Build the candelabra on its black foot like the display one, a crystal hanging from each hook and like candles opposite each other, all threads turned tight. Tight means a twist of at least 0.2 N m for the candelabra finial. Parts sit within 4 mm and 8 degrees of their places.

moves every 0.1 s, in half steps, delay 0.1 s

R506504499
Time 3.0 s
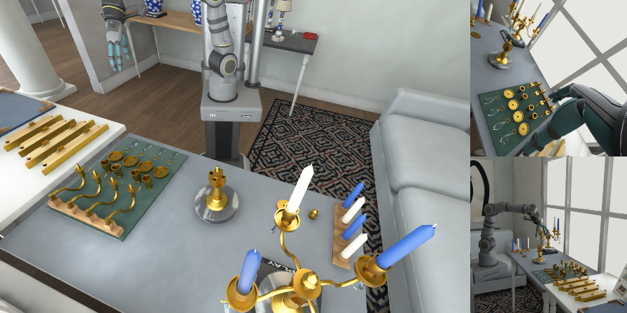C544 R413577434500600500503500400081t513490603i518589604m503590605e487533491

hold
Ri501500500
Rm501500500
R504502499i502500500m502500500
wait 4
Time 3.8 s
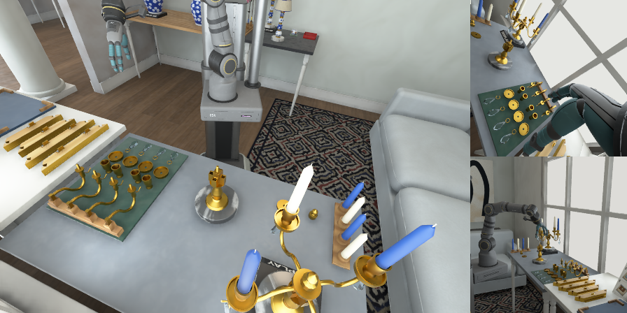C544 R413577434500600500503500400081t513490603i520589604m505590605e487533491

hold
R504496499
R504482499e468490481
R504462499e468472481
R506444499e468456481
R506436499e468452481
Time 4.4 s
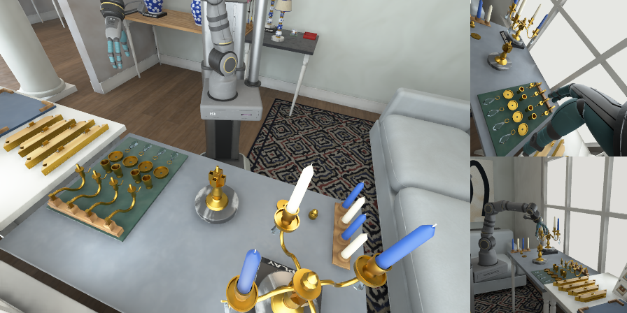C544 R413574434500600500503500400081t513490603i520589604m505590605e487531491

R506438499e467452479
R504448499e467452479
R504468499e467460479
hold
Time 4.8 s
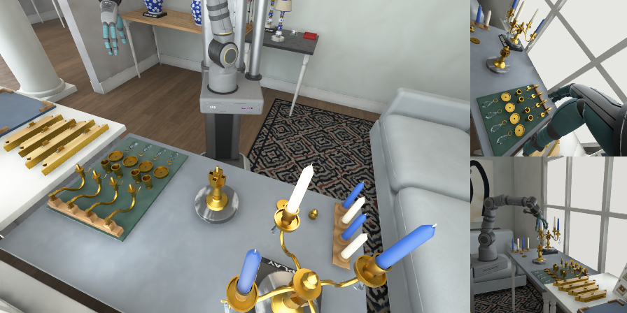C544 R413564434500600500503500400081t513490603i520589604m505590605e487522491

hold
hold
hold
B502501499
B508503494
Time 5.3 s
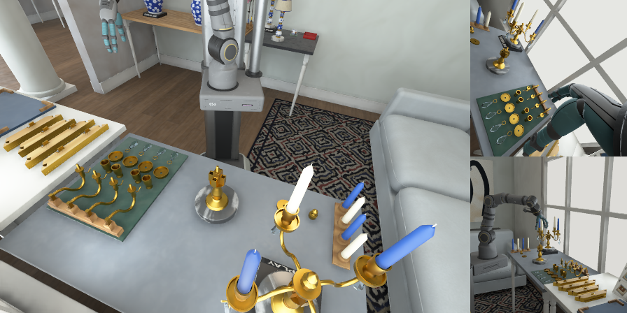C544 R413563434500600500503500400081t513490603i520589604m505590605e487518491

B519507485
B532511475
B543515467
R507502493 B552518460
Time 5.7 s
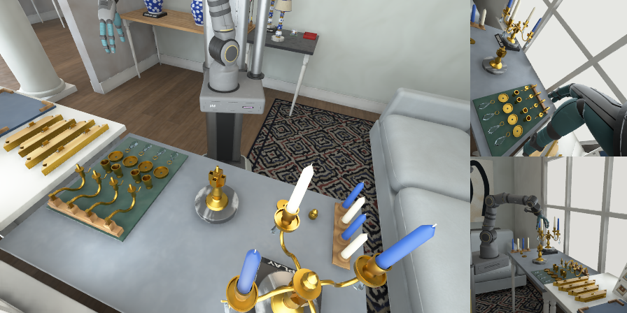C544 R413563431500600500499500400081t513490603i520589604m505590605e489518485

B559521455
B565522451
B568522449
B568522448
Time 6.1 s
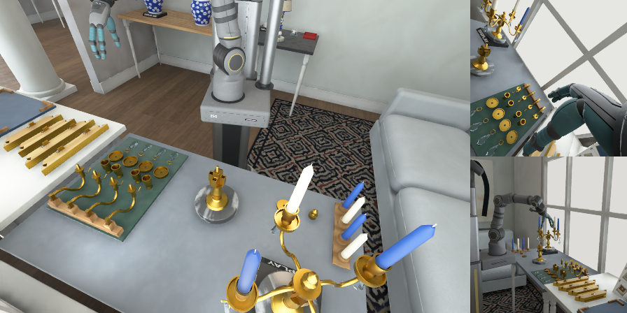C544 R412563419500600500487500401081t513490603i520589604m505590605e494518464

B565522450
B561521453
B554518459
B545515465
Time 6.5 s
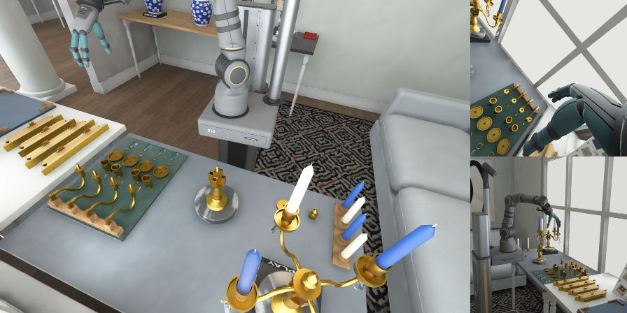C544 R409563405500600500474500404081t513490603i520589604m505590605e496518439

B534512474
B523509482
B511504492
hold
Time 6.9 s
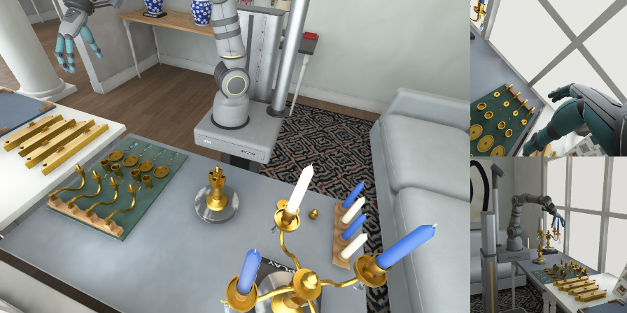C544 R406563397500600500466500406081t513490603i520589604m505590605e495518424

hold
hold
hold
hold
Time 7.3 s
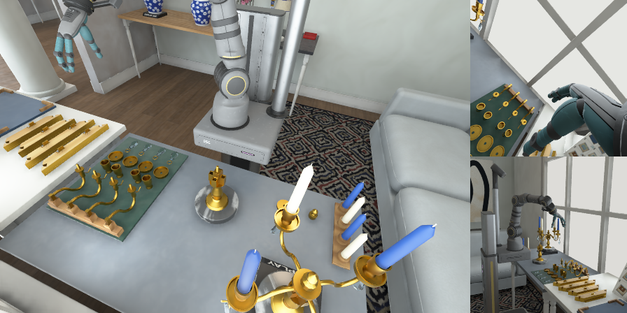C544 R405563398500600500466500406081t513490603i520589604m505590605e495518424

hold
R486512484t500502501i500495501m500498500
R468524469t500507501i500490501m500492500
R444550452498500502500t500512501i500486501m500488500
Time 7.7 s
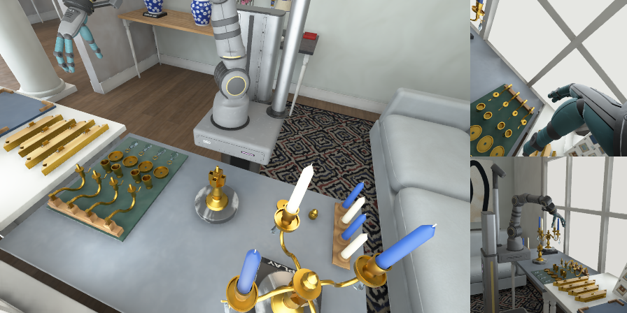C544 R405563398500600500466500406081t513490603i520587605m505589605e495518424

R431578444t500512501i500488500m500488500
R430604442i500489500m500488500
R435620446496500501500t500505499i500489500m500488500
R446632454496502501500t500503498i500496500m500489500
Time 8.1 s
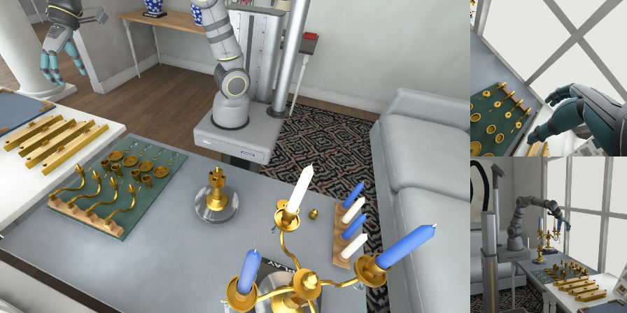C544 R397570391500600499466499406060t513502606i520573606m505577605e484521420

R455638461495502503500t500507499i500495500m500495500
R464642469t500510500m500496500
R470646471497502504500t500503500i500495499m500497499
R473648476495502503500t500501500i500499500m500498500
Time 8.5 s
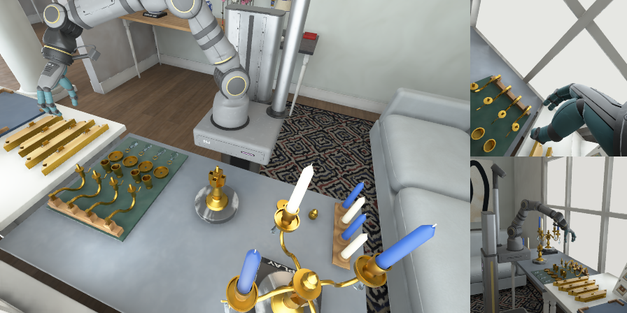C544 R386593383499600497466497406042t513510605i520564606m505565605e474527416

R477648479t500500499
R480646481t500509499i500497500m500497500
R482642481498500502500t500502500i500501500m500501500
R488626484498500502500t500502500i500501500m500501500
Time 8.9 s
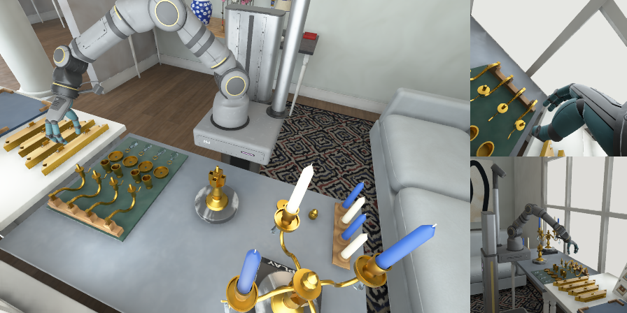C544 R382616380498600495465495406037t513513604i520562606m505563605e463535415

R492606489
R497570493
R501538496
hold
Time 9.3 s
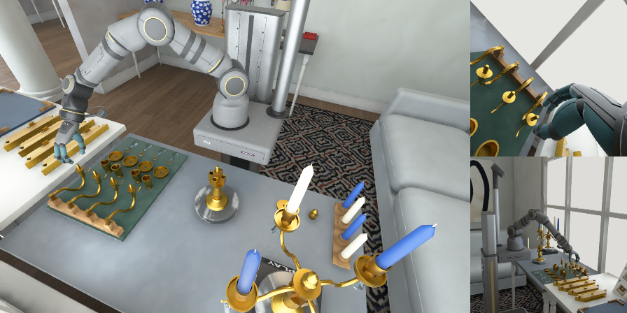C544 R379634378498600494465494406035t513515604i520563605m505564605e455544415

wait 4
R505500497
R507502497
hold
hold
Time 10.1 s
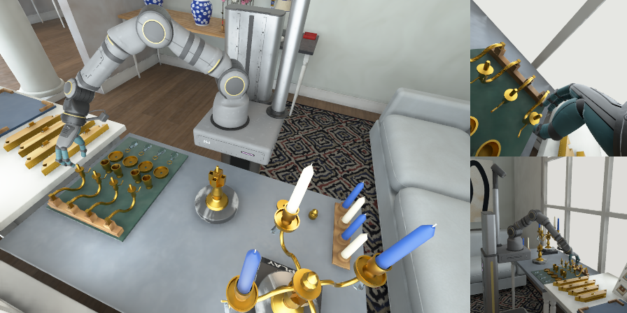C544 R379635378498600494465494406035t513515604i520563605m505564605e455544415

hold
R503506494
R499516492
R499544490
R499570490
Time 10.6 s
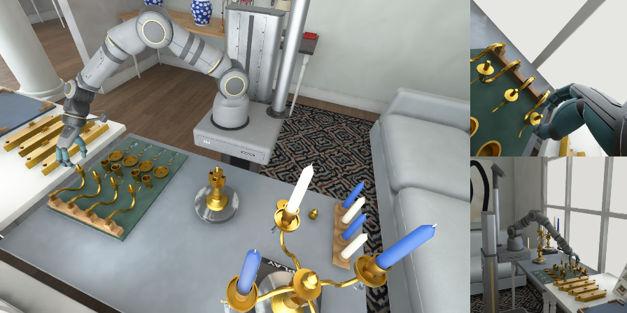C544 R379636377498600494465494406035t513515604i520563605m505564605e454545414

R501576492
R503562494
R503536496498500502500
R504518499
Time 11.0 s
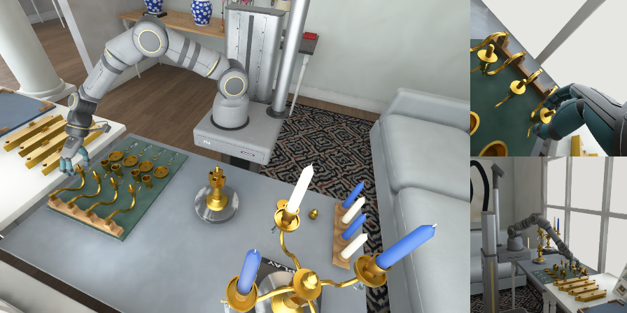C544 R379645376498600494465494406035t513515604i520563605m505564605e450551414

hold
hold
hold
R504502499t500502500i500497500m500497500
Rt500504500i500495500m500495500
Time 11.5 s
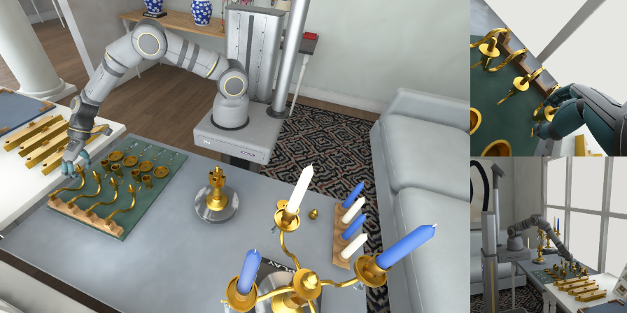C544 R379648376497600493465493406035t513515604i520563605m505564605e449553415

Ri500494500m500495500
R504502499500502500500t500504500i500494500m500495500
Rt500503500i500494500m500495500
Rt500503500i500494500m500495500
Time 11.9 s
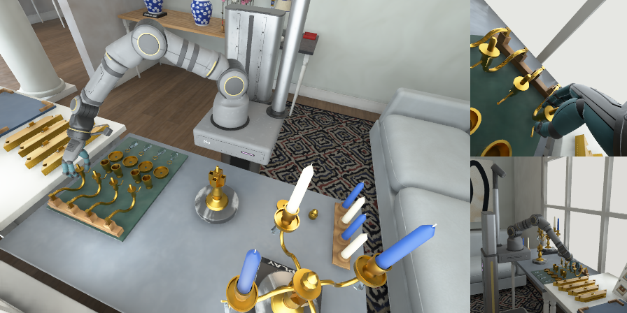C544 R379648376497600494465493406026t513519604i520557606m505558605e449553415

Rt500503500i500494500m500495500
Rt500503500i500494500m500495500
Rt500504500i500494500m500495500
Rt500504500i500499499m500500499
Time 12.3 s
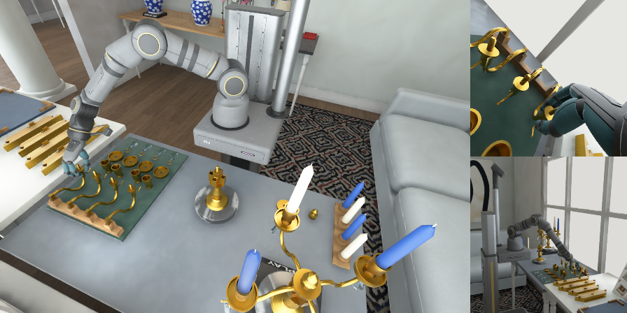C544 R379649376498600494465493407017t513522604i520550606m505553606e449553415

Rt500504500m500501499
Rt500504500
Rt499504500
Rt499504500
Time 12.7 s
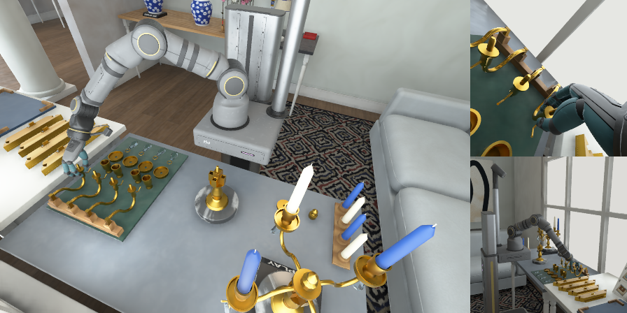C544 R379649376498600494465493407012t513527604i520550605m505553605e449553415

Rt500502500m500499500
Rt501507498i499496499m500496499
Rt501512495i499493498m500493497
Rt501513495m500493497
Rt501513495i498493497m500492497
Ri498494498
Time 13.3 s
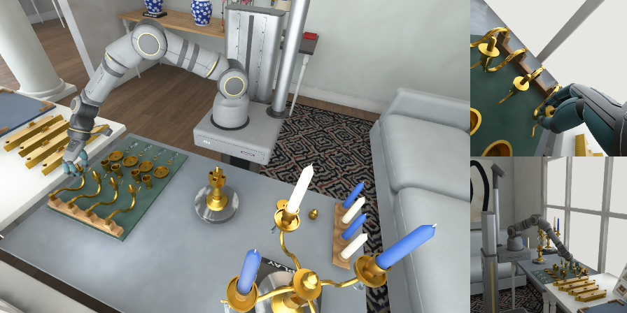C544 R379649376498600494465493407008t513530604i520548605m505553605e449553415

hold
hold
Rt499501501m499494498
Rt499502501
hold
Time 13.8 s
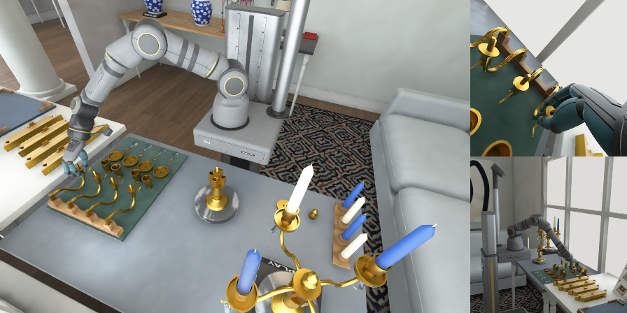C544 R379649376498600494465493407008t513529604i520548605m505552605e449553415

hold
Rt500508499
Rt500511497
hold
Rt499503498
Rt499501498
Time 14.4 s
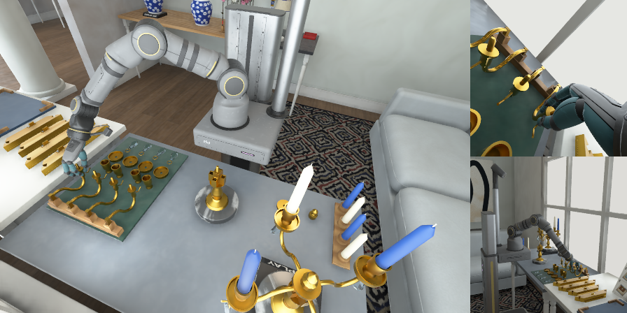C544 R379649376497600494465493407008t512529606i519547605m505552605e449553415

Rt499502498
Rt500506498
Rt500509498
Rt500510498
hold
R506498501498500502500
R506496503493500503500
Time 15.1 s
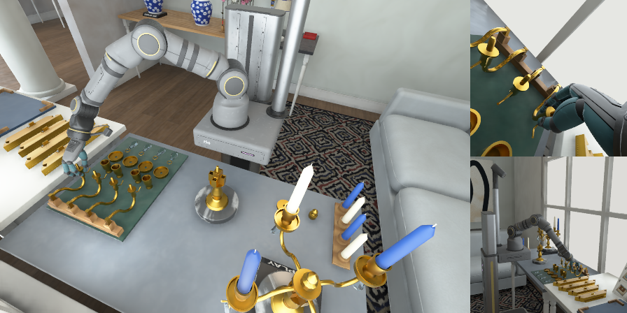C544 R379649376498600494465493407008t512529605i519547604m504552605e449553415

R506486503492500503500
R506476503
R506462501
R506450501498500502500
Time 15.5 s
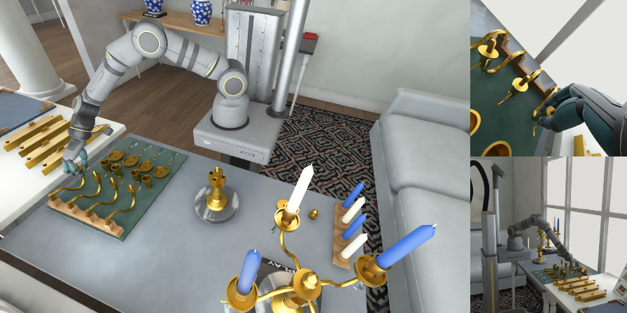C544 R379648376497600491465490407008t512530605i519548605m504553605e450552416

R512436498500494502500
R524418489500482502500
R542404476500470502500
R560398462500458502500t500502499
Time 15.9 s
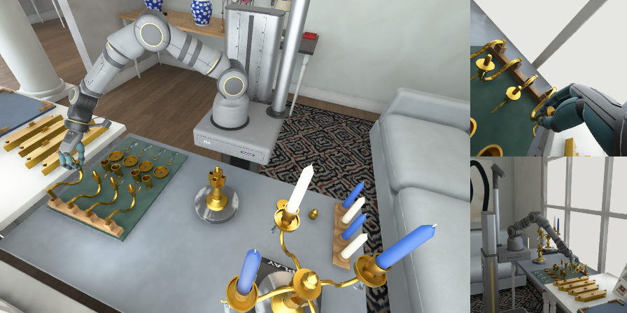C544 R379640376496599490466489407008t511530605i519547605m504553606e453546417

R575400454502454502500t500504499
R584406451502450502500t501506499
R587416454502448500500t502510498i500498499
R589424456500448500500t503512497
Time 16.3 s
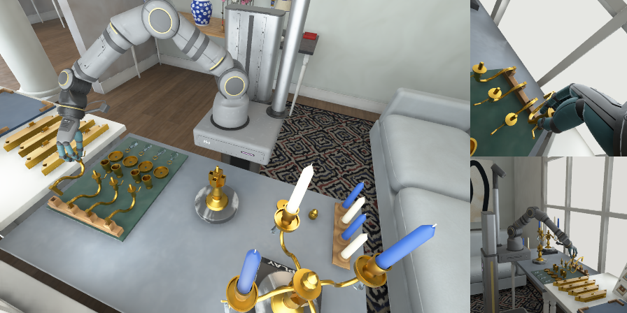C544 R389623370497599490490489401008t511528605i519545604m505552605e460538415

R590432460500448500500t503513496i500499500e518486488
R594438463500448502500
R598444467500448502500
R601452474500448502500
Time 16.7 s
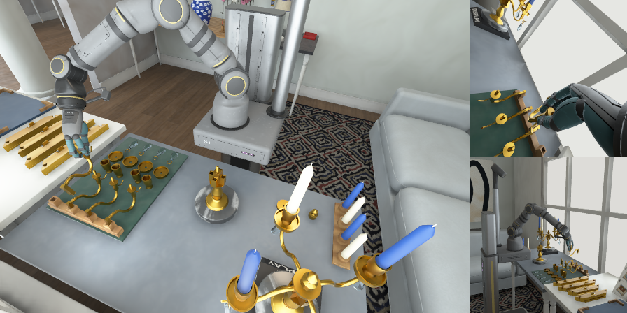C544 R403611364499599490518490402007t513530605i520547605m505553606e467532413

R604460480500448502500
R605466485500448502500
R608472491500448500500
R611476500500448500500
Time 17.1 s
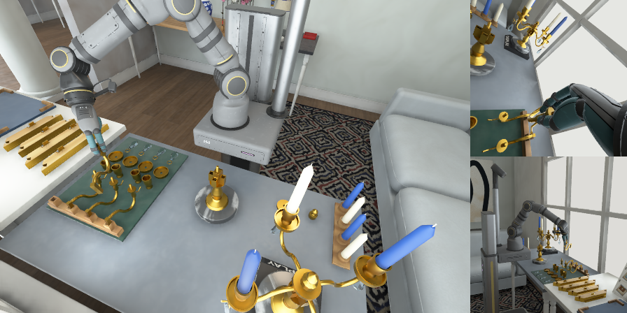C544 R418604361500599490544491411007t514530605i520547605m505553606e474527413

R614482506500448500500
R615486514500448502500
R618490521498448502500
R619494529498448502500
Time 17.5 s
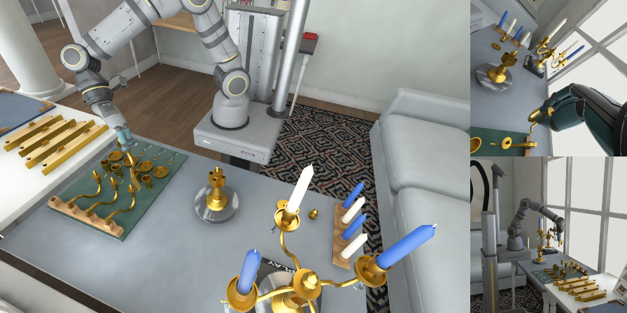C544 R435601361502599490567491427007t514530605i520547605m505553606e482523415

R624502538498448500500
R625512544500450500500
R615528545500454500500
R592546537500462500500
